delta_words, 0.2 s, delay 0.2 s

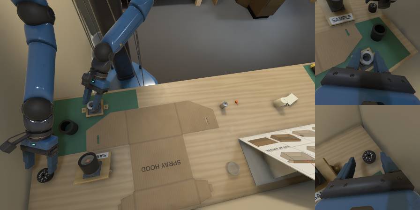R -391 583 -14, -16 61 -77, -98 0 20, 74. L -260 588 234, -35 63 -70, -89 0 45, 38. Base. Camera 649, 5 93 37, 100 -5 0

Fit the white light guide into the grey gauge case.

L down 10 close 38
